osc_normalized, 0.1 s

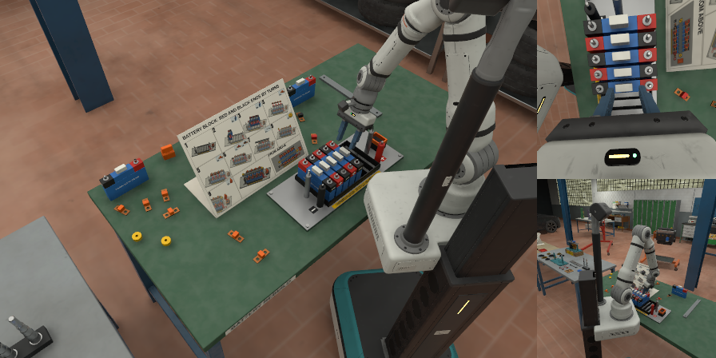R 316 243 152, -18 25 -95, 80 60 0, 44. Base. Camera -640 568 1117, 65 -5 -76, -8 -100 -1

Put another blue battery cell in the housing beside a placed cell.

[0.157, 0.036, 0.028, -0.024, -0.016, -0.001, 0.42, 0.000, 0.000, 0.000]
